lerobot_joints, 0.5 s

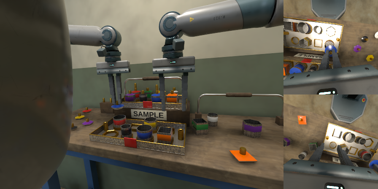R joints 92 47 -91 126 -89 89 -103, 486 -203 115, 0 1 -100, -3 100 1, 56. L joints 99 21 -100 107 96 -82 94, 544 34 122, 0 1 -100, -15 99 1, 13. Torso joints 675. Camera 30 -207 256, 95 24 -20, 23 -97 -6
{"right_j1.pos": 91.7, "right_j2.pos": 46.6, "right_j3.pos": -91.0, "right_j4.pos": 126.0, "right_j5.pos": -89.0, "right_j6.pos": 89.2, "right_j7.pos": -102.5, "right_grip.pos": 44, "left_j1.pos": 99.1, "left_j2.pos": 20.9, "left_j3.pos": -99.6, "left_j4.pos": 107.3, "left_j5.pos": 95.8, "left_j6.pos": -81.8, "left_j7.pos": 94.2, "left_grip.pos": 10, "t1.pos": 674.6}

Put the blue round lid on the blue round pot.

{"right_j1.pos": 89.6, "right_j2.pos": 54.4, "right_j3.pos": -93.2, "right_j4.pos": 119.0, "right_j5.pos": -92.2, "right_j6.pos": 87.1, "right_j7.pos": -127.9, "right_grip.pos": 44, "left_j1.pos": 98.1, "left_j2.pos": 6.1, "left_j3.pos": -99.1, "left_j4.pos": 109.6, "left_j5.pos": 94.7, "left_j6.pos": -79.7, "left_j7.pos": 111.3, "left_grip.pos": 0, "t1.pos": 675.7}
